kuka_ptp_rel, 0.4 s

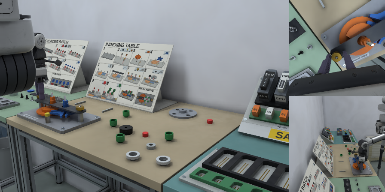R joints -93 107 106 84 71 76 -148, 586 467 70, 0 0 -100, -32 -95 0, 38. Torso joints 595. Base. Camera -25 -594 368, 75 61 -26, 63 -78 -2

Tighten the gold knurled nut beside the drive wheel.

PTP_REL {A1 0.26, A2 0.66, A3 0.84, A4 -0.03, A5 -0.81, A6 -0.60, A7 -12.16}
GRIP(21.9)
